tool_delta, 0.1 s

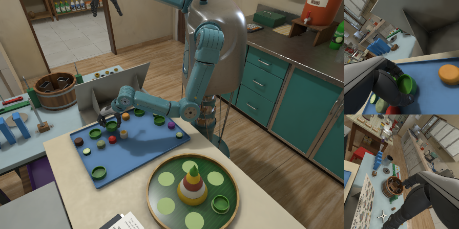R -297 335 1103, 0 100 0, -100 0 -3, 96, tips 15 -12 123, 21 106 124, 4 106 125. L -298 769 823, -1 100 0, 99 1 -17, 52, tips 15 -14 124, 21 -80 126, 4 -81 126. Base. Camera 813, 0 65 76, 100 0 0

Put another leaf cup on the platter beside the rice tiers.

R500500500 L473526469500500495485t500490499i499507499m500504500
